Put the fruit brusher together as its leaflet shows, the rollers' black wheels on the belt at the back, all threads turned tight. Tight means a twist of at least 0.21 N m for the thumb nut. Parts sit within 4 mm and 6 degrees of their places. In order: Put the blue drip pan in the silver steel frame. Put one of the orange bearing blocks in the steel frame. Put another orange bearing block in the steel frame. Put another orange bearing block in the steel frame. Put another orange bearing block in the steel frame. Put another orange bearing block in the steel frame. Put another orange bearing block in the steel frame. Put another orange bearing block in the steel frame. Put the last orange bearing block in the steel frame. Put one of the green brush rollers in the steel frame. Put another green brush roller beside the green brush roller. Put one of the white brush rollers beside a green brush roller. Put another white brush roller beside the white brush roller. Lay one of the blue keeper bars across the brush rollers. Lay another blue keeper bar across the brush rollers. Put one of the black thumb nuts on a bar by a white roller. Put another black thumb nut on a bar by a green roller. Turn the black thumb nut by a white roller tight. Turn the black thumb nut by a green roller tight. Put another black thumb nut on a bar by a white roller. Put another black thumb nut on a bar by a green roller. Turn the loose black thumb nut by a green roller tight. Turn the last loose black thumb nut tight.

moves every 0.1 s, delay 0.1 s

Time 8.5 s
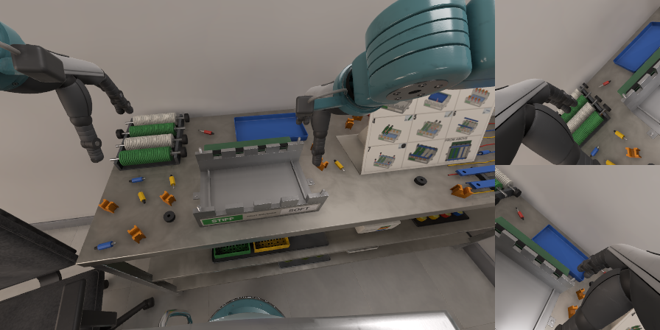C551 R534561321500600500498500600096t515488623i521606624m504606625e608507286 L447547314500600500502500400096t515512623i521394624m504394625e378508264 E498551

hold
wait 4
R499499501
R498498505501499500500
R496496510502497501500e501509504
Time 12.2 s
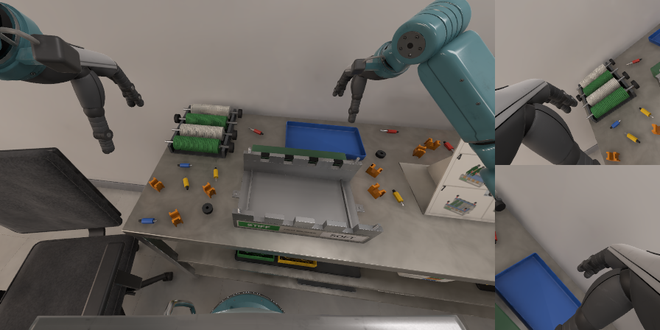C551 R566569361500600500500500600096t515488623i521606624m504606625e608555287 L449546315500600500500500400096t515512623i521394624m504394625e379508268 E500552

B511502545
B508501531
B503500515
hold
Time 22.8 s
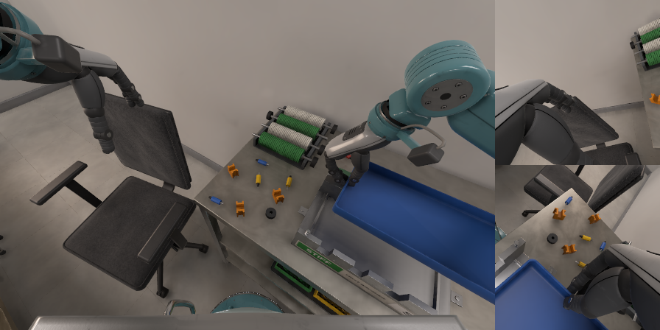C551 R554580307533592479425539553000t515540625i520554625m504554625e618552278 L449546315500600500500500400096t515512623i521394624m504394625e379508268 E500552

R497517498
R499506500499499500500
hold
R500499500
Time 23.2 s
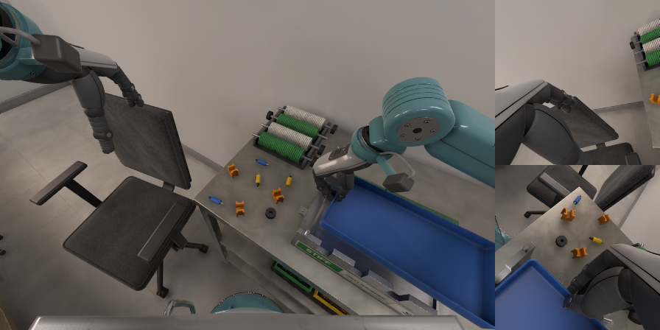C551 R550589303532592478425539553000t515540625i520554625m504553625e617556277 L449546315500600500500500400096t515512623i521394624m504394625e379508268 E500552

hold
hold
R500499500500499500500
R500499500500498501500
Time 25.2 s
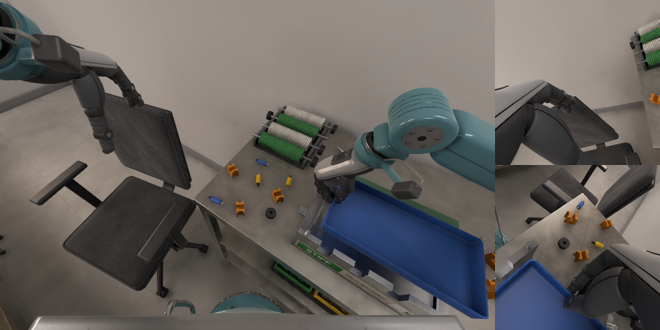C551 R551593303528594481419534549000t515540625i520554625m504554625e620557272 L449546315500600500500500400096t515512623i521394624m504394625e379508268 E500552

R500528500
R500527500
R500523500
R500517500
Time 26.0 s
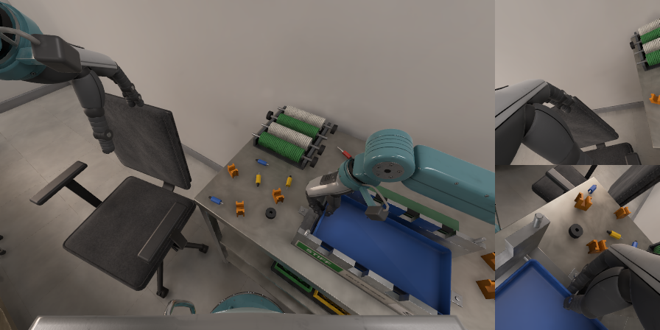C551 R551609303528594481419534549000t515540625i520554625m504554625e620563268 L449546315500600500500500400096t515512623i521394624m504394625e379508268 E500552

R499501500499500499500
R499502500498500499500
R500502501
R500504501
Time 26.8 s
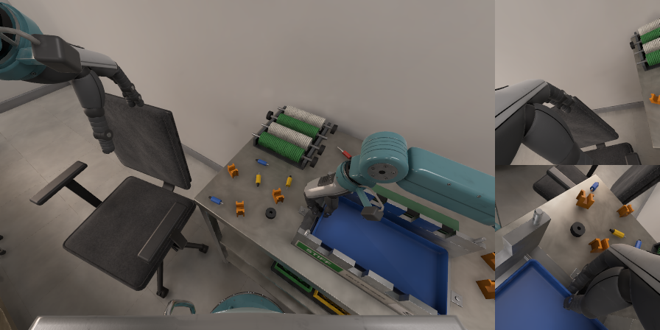C551 R550612303529594480420535548000t515540625i520554625m504554625e619564268 L449546315500600500500500400096t515512623i521394624m504394625e379508268 E500552

R500505500
R500504500
R500504500
R500504500
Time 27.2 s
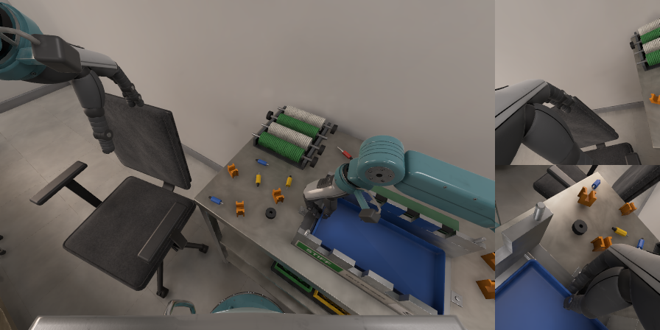C551 R550614303529594480420535548000t515540625i520554625m504554625e619565268 L449546315500600500500500400096t515512623i521394624m504394625e379508268 E500552

R500505500
R500505500
R500499500
Ri500491496m501496498
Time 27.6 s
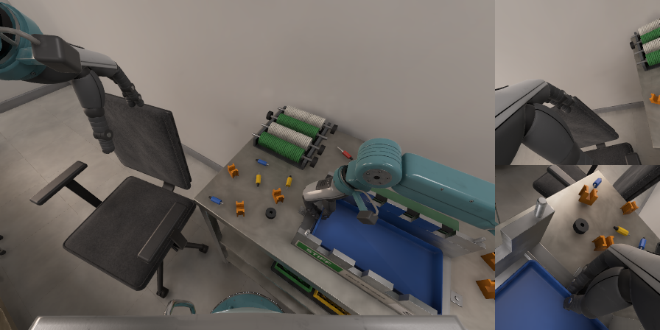C551 R550615303529594480420535548000t515539625i520553625m504553625e619566267 L449546315500600500500500400096t515512623i521394624m504394625e379508268 E500552

hold
hold
hold
R500500500
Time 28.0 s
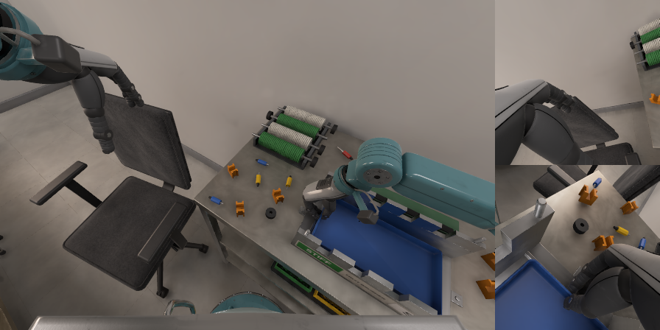C551 R550615303529594480420535548000t515540625i521554625m504554625e619566267 L449546315500600500500500400096t515512623i521394624m504394625e379508268 E500552

R500500500500500500500t500519492i499491496m500495498
Rt500508497i500496498m500498499
Rt500499500i500501500m500501500
Rt500499500i500501500
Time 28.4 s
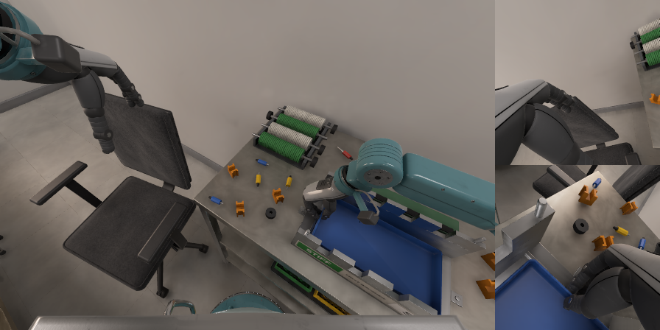C551 R550615303528594480420534548000t515539625i521554625m504554625e619566267 L449546315500600500500500400096t515512623i521394624m504394625e379508268 E500552

Rt500499500i500502500m500502500
Rt500499499i500503500m500503500
Rt500496499i500505500m500505500
Rt500493500i500509501m500507501
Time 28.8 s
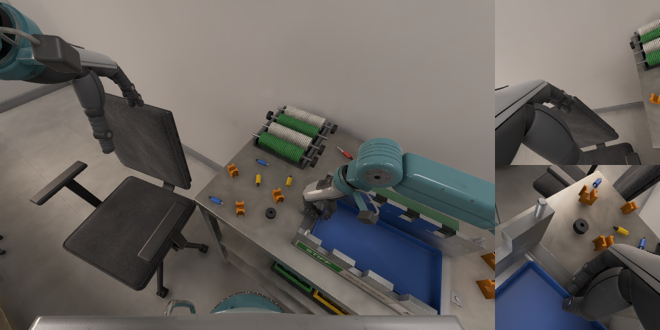C551 R550615303529594480420535548004t515537625i521556624m504557625e619566267 L449546315500600500500500400096t515512623i521394624m504394625e379508268 E500552

Rt500495500i500510501m500507500
R500501500i500510501
R500501500i500505501m500505501
R500493500i500497500m500501501
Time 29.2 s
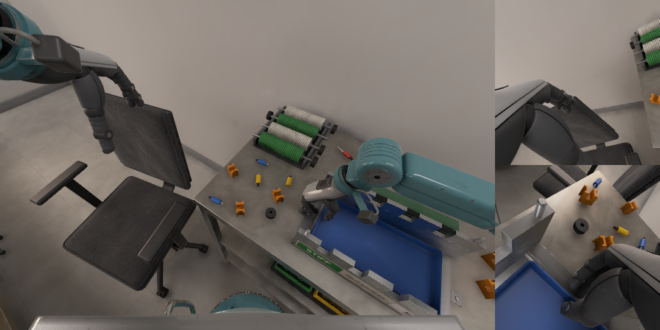C551 R550615303529594480420535548019t515532624i521567625m504564625e619566267 L449546315500600500500500400096t515512623i521394624m504394625e379508268 E500552

R500483500t500497500i500498500m500502500
R500472500t500491500i500505500m500506500
R500466500t500490500i500508500m500508500
R500468500
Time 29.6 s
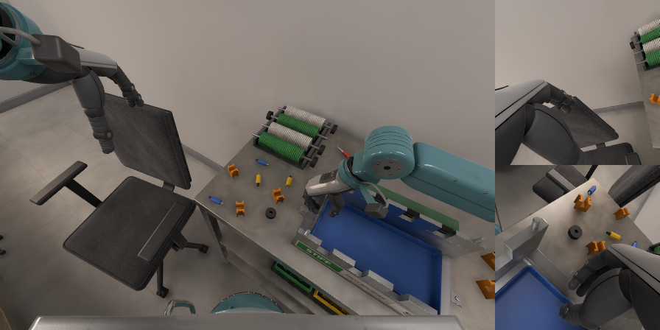C551 R550606303529594480420535548027t515526624i521568625m504568625e619563269 L449546315500600500500500400096t515512623i521394624m504394625e379508268 E500552

R500476500
R500487500
R500496500
hold
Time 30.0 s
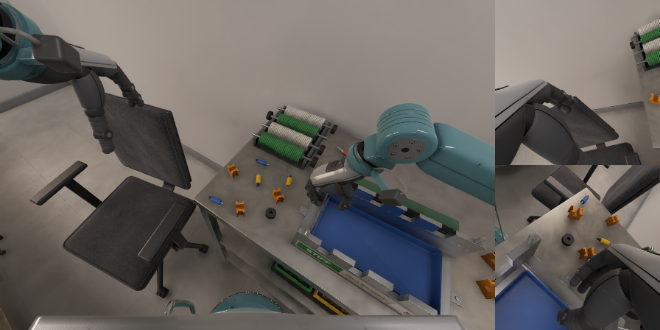C551 R550598303529594480420535548036t515521624i521572625m504573626e619560271 L449546315500600500500500400096t515512623i521394624m504394625e379508268 E500552

R500500500
hold
B498496493
B495489480
B491481464
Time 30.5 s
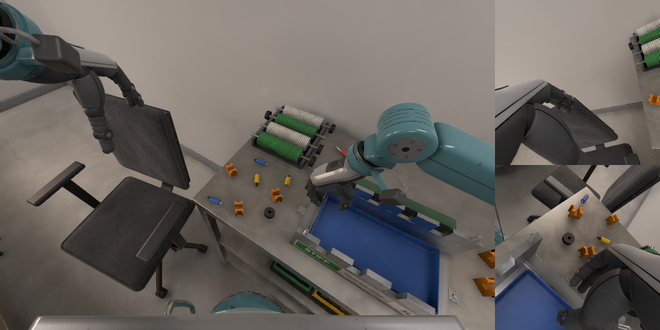C551 R550598303529594480420535548036t515521624i521572625m504573626e619560272 L449547315500600500500500400096t515512623i521394624m504394625e379508267 E500552

B488473450
B485468440
B483466434
B482466433
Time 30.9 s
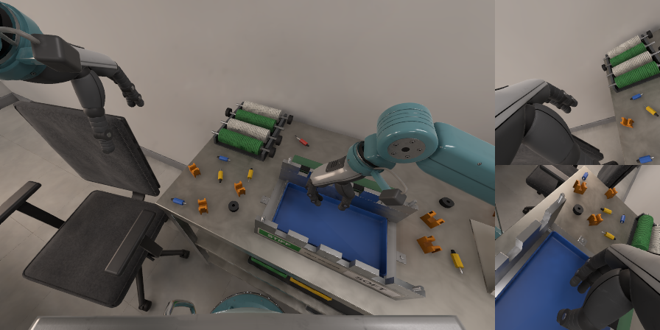C551 R550598303529594480420535548036t515521624i521572625m504573626e616560275 L449547315500600500500500400096t515512623i521394624m504394625e376508265 E500552

B484467437
B486471446
B489478458
B493486472
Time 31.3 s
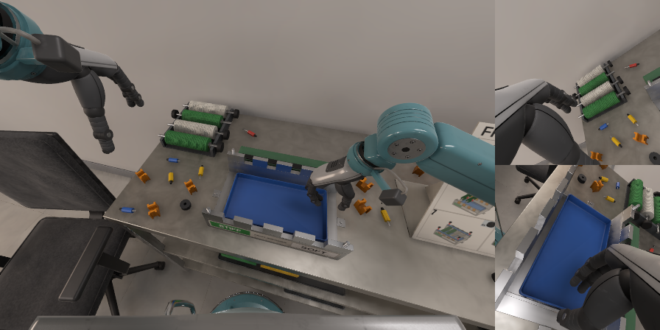C551 R550598303528594480420535548036t515521624i521572625m504573626e616560274 L449546315500600500500500400096t515512623i521394624m504394625e377508266 E500552

B498494487
B500495491
B500488480
B500478463
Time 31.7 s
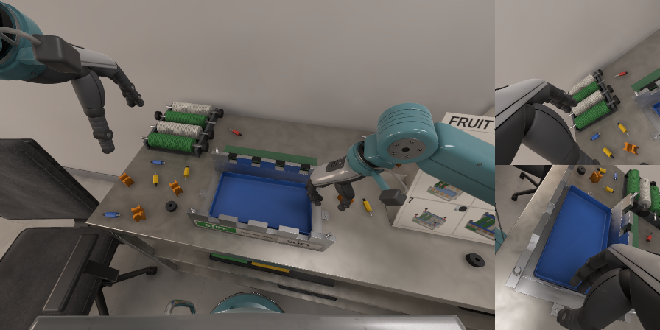C551 R551598303529594480420535548036t515521624i521572625m504573626e619560272 L449547315500600500500500400096t515512623i521394624m504394625e379508266 E500552

B499469448
B498463439
B498460434
B498460434
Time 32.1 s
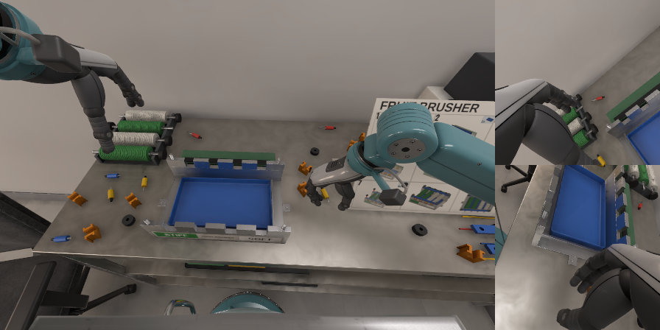C551 R550598303529594480420535548036t515521624i521572625m504573626e616560274 L449547315500600500500500400096t515512623i521394624m504394625e376508264 E500552

B498463439
B498469448
B499477460
B499486475
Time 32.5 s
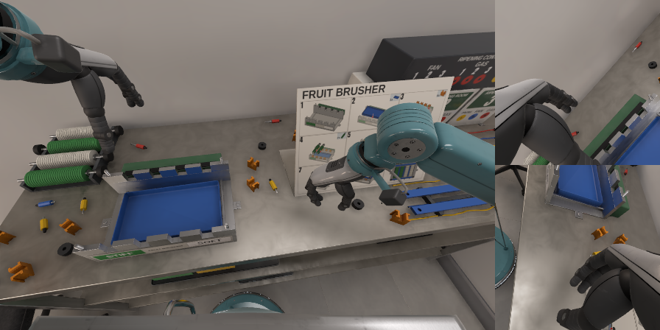C551 R550598303528594480420535548036t515521624i521572625m504573626e619560271 L449546315500600500500500400096t515512623i521394624m504394625e379508267 E500552

B500494489
B502495490
B506488477
B509478460
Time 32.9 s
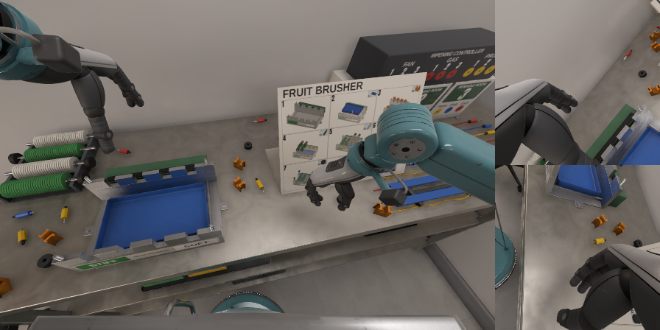C551 R551598303529594480420535548036t515521624i521572625m504573626e619560272 L449547315500600500500500400096t515512623i521394624m504394625e379508267 E500552

B511470447
B512465438
B513463434
B513464434
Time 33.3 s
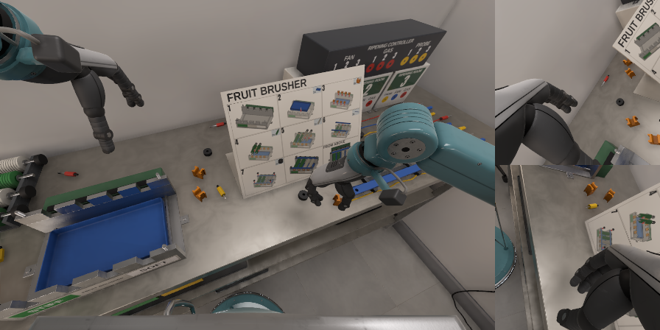C551 R550598303529594480420535548036t515521624i521572625m504573626e616560274 L449546315500600500500500400096t515512623i521394624m504394625e376508263 E500552

B512467438
B510471447
B508477459
B505486474
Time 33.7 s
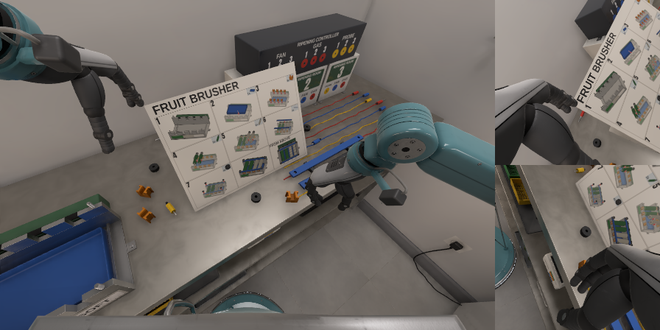C551 R550598303528594480420535548036t515521624i521572625m504573626e619560271 L449546315500600500500500400096t515512623i521394624m504394625e379508267 E500552

B502495489
hold
hold
hold
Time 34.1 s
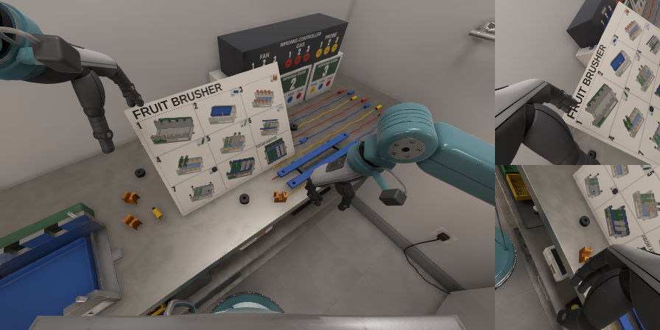C551 R550598303529594480420535548036t515521624i521572625m504573626e619560271 L449546315500600500500500400096t515512623i521394624m504394625e379508268 E500552

hold
hold
hold
hold
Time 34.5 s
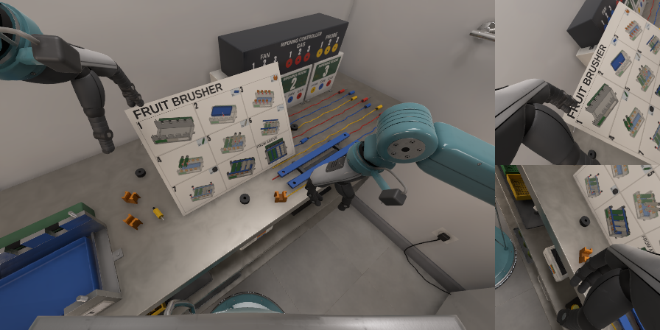C551 R550598303529594480420535548036t515521624i521572625m504573626e619560271 L449546315500600500500500400096t515512623i521394624m504394625e379508268 E500552

Li499500500m500507500
Li497500500m500533494
Li495500500m501555473
Li495500500m502550457
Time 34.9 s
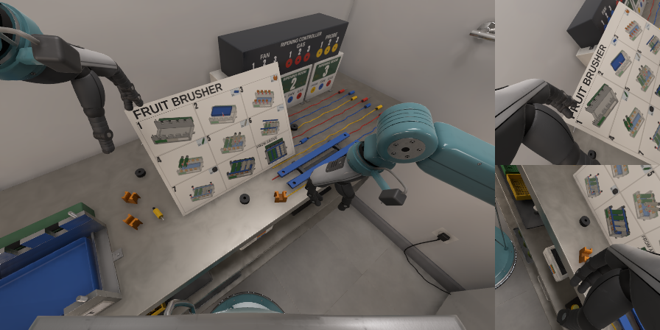C551 R550598303529594480420535548036t515521624i521572625m504573626e619560271 L449546315500600500500500400096t515512623i520394624m504406625e379508268 E500552

Lm502527461
hold
Lm500503492
Lm500500495
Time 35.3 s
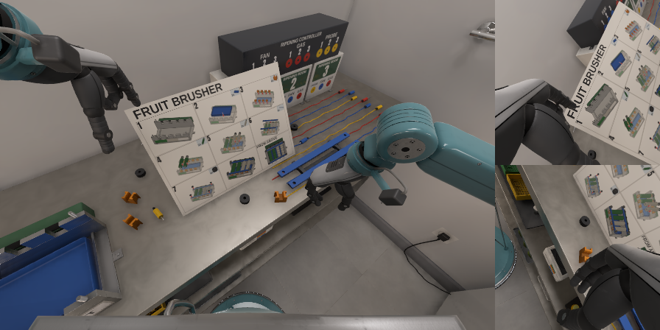C551 R550598303529594480420535548036t515521624i521572625m504573626e619560271 L449546315500600500500500400072t515512623i515395624m506456579e379508268 E500552

Lm500500496
Lt500499500i500504501
L499494506500500498500t500494502i500512502
L498486514500501496500t500488501i500517501
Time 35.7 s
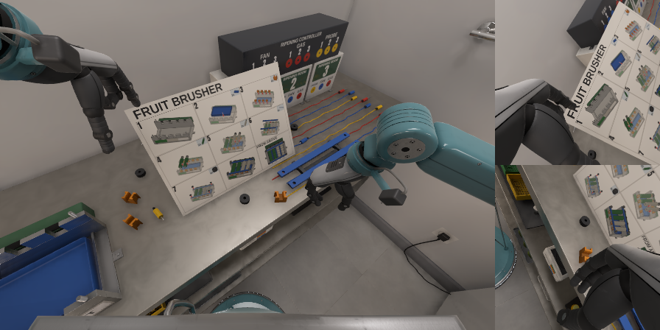C551 R550598303529594480420535548036t515521624i521572625m504573626e619560271 L449546316500600500500500400069t515511623i515397624m506457575e379508268 E500552

L497487530500501491500t500485501i500514501
L495495547500502485500i500511500
L493501558500503481500t500490500i500512500
L492501561500503480500t500489500i500511500e502513510
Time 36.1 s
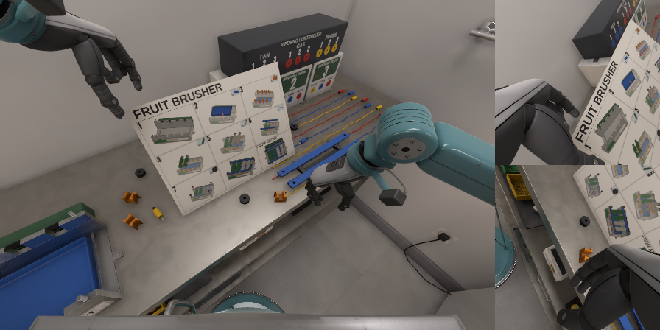C551 R550598303529594480420535548036t515521624i521572625m504573626e619560271 L448542331517599499497499400045t515496625i515416626m506457574e378511268 E500552

L493501561500502480500t500489500i500510500
L494501561500502481500t500490500
L494503562499503481500t500495500i500502500
L493505562499503480500t500493499i501511498m500500499
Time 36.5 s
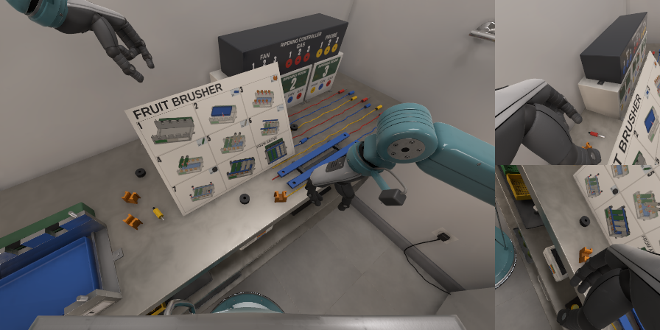C551 R550598303529594480420535548036t515521624i521572625m504573626e619560272 L446542354541591496493499400028t515485625i515427626m506457574e381517275 E500552

L494516557500502481500t500499500i500501500m500499500
L496531549500501484500t500499500i500501500
L498546535500501489500t499498500i499495500m500500501
L499556519500500494500t500498500e512530512
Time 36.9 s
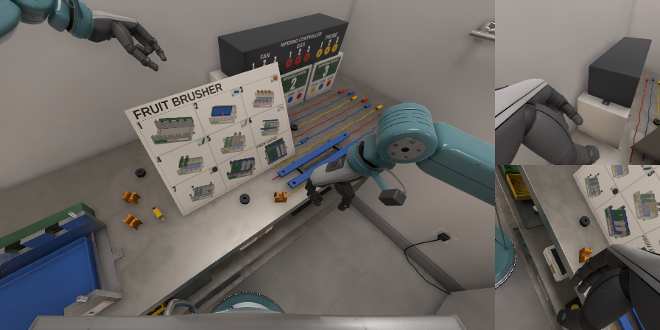C551 R550598303529594480420535548036t515521624i521572625m504573626e619560271 L445551380565576492489499401023t515481625i516430625m506456574e392527289 E500552

L500560507e504528503
L500561502e502528500
L500561501e504530500
L500561500e508531501
